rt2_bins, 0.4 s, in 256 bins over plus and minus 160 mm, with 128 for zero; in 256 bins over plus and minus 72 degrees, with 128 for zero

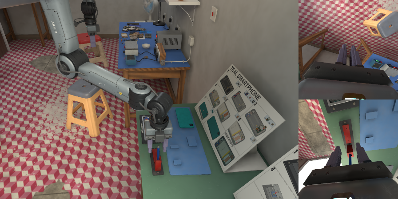R 98 -623 84, 0 0 -100, 64 -77 0, 46. L 455 71 227, -1 0 -100, 62 79 0, 15. Base. Camera -405 -906 721, 68 44 -58, 56 -83 3

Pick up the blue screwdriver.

0 110 112 123 128 128 128 174 128 128 128 128 128 128 215 128 128 128
